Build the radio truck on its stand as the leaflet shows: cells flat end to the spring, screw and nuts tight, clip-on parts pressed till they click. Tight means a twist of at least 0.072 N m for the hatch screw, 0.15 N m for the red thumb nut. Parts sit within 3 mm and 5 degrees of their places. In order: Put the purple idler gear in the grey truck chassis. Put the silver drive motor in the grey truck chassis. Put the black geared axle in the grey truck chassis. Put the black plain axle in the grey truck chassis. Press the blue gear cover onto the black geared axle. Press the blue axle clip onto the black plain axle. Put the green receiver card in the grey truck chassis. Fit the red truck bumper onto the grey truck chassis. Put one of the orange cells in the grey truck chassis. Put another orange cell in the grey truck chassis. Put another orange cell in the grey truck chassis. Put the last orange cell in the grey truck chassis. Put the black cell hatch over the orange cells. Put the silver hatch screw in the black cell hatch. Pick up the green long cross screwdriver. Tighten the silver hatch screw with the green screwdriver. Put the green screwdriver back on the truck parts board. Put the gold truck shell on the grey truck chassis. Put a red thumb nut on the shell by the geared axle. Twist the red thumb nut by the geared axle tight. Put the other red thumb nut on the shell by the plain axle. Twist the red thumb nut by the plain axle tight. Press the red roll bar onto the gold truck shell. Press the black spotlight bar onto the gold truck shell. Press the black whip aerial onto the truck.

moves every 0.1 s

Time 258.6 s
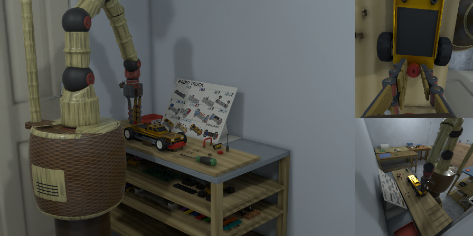C514 R445649827500600500427500432024e420493774

R501498499500558499510
R501498499500558499508
R500498498501555499500
R501498498501536500500
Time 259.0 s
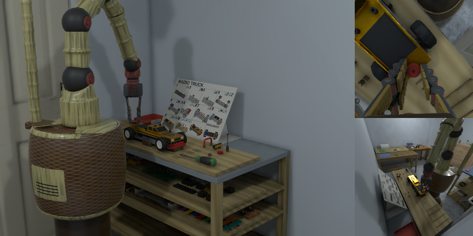C514 R445649828500600500400500507027e420493774

R500499498500514500500
hold
hold
hold
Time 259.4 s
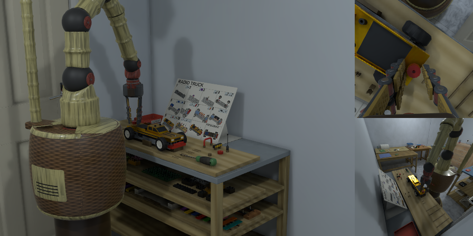C514 R445649827500600500402500519032e420493774

hold
hold
R500498499500477500500
R500498499500454500500
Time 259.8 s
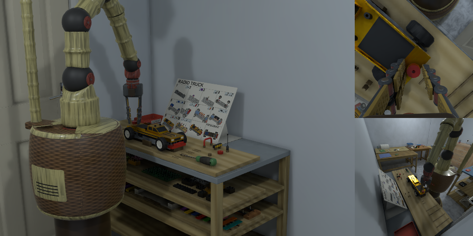C514 R445649827500600500400500498032e420493774

R500499499500442500500
R501499498500441501500
R501498498500441501500
R501498499500441500500
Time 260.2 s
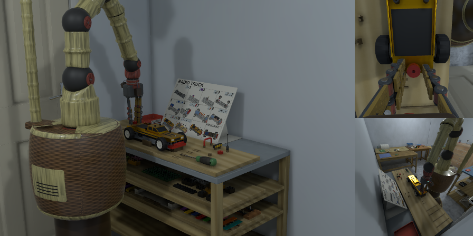C514 R445649827500600500427500432032e420493774

R500499499500441500500
R500499498500441500500
R500498498500442501500
R501498499500442501500
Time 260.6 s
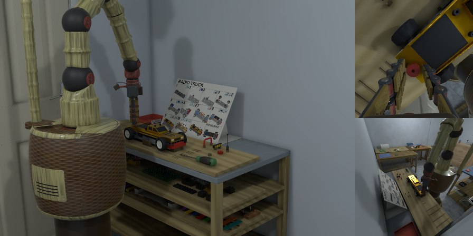C514 R445649827500600500512500401032e420492774

R501499499500441500500
R500499499500441500500
R500498498500441500500
R501498499500441500500
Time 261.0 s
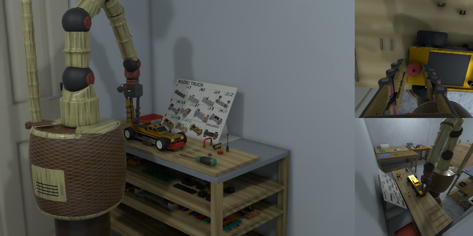C514 R445649827500600500582500443032e420492774

R501499499500441500500
R500499499500441500500
R500498499500441500500
R500498499500442500500
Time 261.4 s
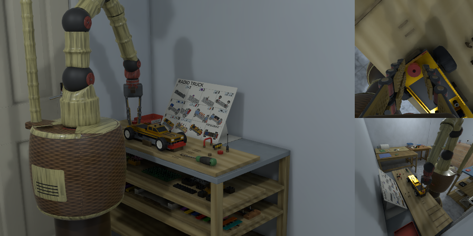C514 R445649827500600500597500524032e420492774

R501498499499442500500
R501499498499441500500
R501499499500441501500
R500499499500441501500
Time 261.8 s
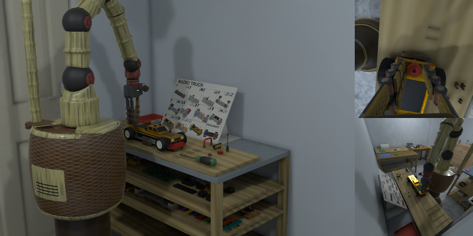C514 R446649827500600500547500588032e420492774

R500498499500441500500
R500498499500441500489
R500498499500442500500
R501498499500445501500
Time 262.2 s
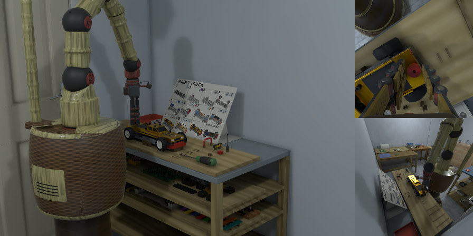C514 R445649827500600499467501594031e420492774

R500499499500464501500
Re497508492
R500499498
hold
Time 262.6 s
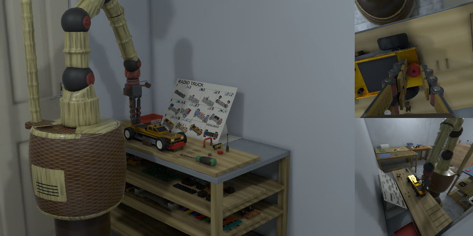C514 R445649827500600499447500585024e420493773

R500499498501500500496
hold
hold
hold
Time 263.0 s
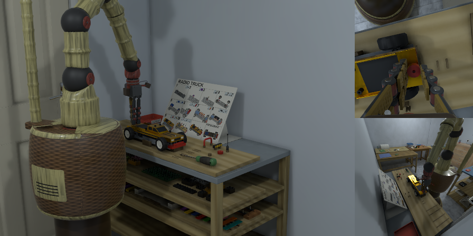C514 R445649827500600500447500585024e420493773

R500499499500524500500
R500499499500547500500
R501499499500558500500
R501499498500558500500
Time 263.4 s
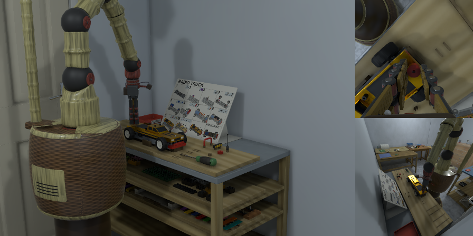C514 R445649827500600500507500600024e420493773

R501499498500559499500
R500499498500559499500
R500499498500559500500
R501499498501559500500
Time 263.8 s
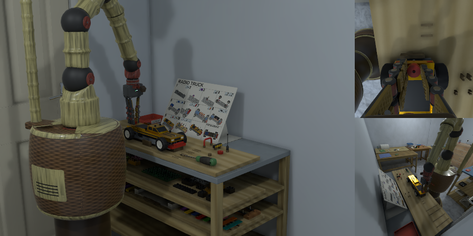C514 R445649827500600500572500569024e420493773

R501499498500559500500
R501499498500559500500
R500499498500559499500
R500499498500559499500
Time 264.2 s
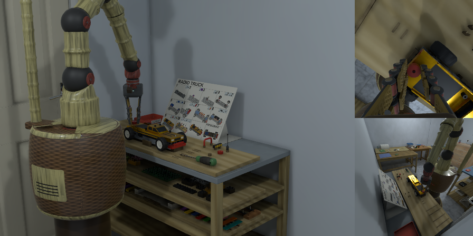C514 R445649827500600500598500482024e420493773

R500499498500559500500
R500499498500558500500
R500499498500558500500
R500499498500559500500
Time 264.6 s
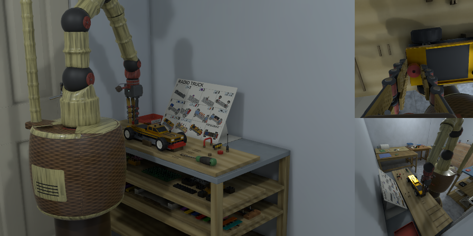C514 R445649827500600500552500415024e420493773

R500499499500559499500
R500499499500559499500
R500499499500559499500
R500499499501559500500
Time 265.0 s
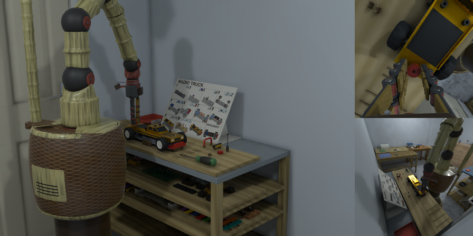C514 R445649827500600499471499404024e420493773

R500499499501559500500
R500499499501559500500
R500499499500559499500
R500499499500559499510
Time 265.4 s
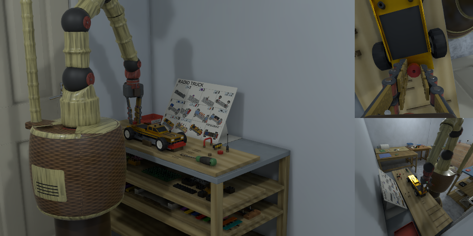C514 R445649827500600499409500458024e420493773

R500499499501559499508
R501499499501555499500
R501499499500535500500
R501498499500514500500
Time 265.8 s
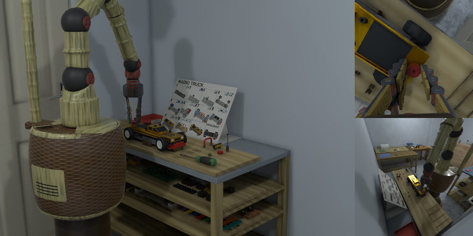C514 R445649827500600499402500519028e420493773

hold
hold
hold
R500499499
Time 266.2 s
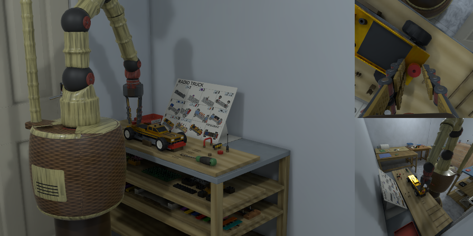C514 R445649827500600500402500519032e420493773

hold
hold
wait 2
R500498499500477500500
R500498499500453500500
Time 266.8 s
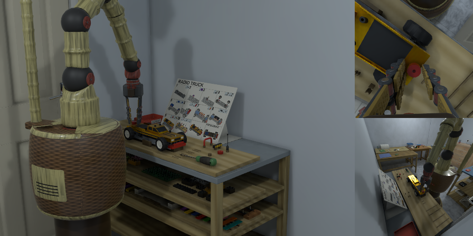C514 R445649827500600500400500509032e420493773

R500498499500442500500
R500499498500441500500
R501499498500441501500
R501499498500441501500
